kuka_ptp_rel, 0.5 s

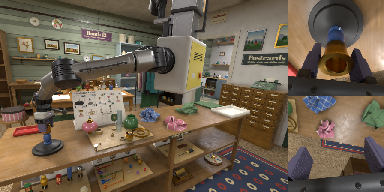R joints 164 76 -135 115 116 -109 37, 351 -435 587, 0 0 -100, 0 -100 0, 94. L joints 73 55 -104 62 95 -61 46, 556 517 134, 0 0 -100, -62 78 0, 51. Torso joints 500. Base. Camera -319 811 524, 56 -80 -23, -81 -58 6

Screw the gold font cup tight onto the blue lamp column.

R: PTP_REL {A1 0.05, A2 -0.01, A3 0.02, A4 -0.06, A5 0.02, A6 -0.09, A7 -0.04}
L: PTP_REL {A1 0.29, A2 0.19, A3 -0.53, A4 0.72, A5 0.01, A6 0.42, A7 -55.46}
L: GRIP(42.5)
